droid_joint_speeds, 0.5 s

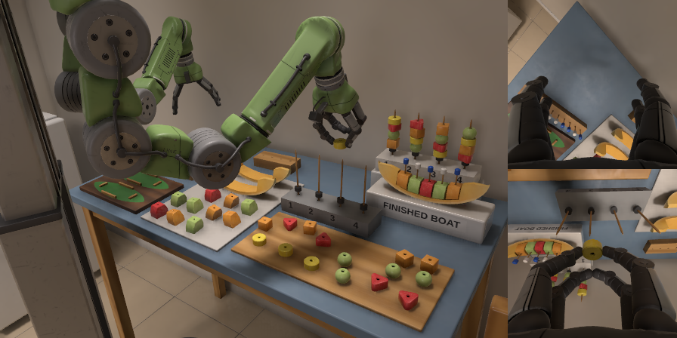R joints -3 -8 61 80 132 146 10, 548 -129 217, 34 20 -92, -50 87 0, 24, tips 18 -20 146, 18 21 146, -18 7 142, -18 -7 142. L joints 45 -25 75 77 116 153 -127, 363 479 175, 15 14 -98, 94 -31 10, 126, tips 18 74 147, 18 -74 147, -18 -74 147, -18 74 147. Torso joints 718. Base. Camera 37 -910 583, 31 85 -43, 92 -38 -8

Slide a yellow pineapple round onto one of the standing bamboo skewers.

[0.02, 0.03, -0.18, 0.06, 0.13, -0.17, 0.10, 0.92, 0.000, 0.000, 0.000, 0.000, 0.000, 0.000, 0.000, 0.000, 0.000, 0.000, 0.000, 0.000, 0.00, 0.00, 0.00, 0.00, 0.00, 0.00, 0.00, 0.00, 0.000, 0.000, 0.000, 0.000, 0.000, 0.000, 0.000, 0.000, 0.000, 0.000, 0.000, 0.000, 0.000, 0.000, 0.000, 0.000]
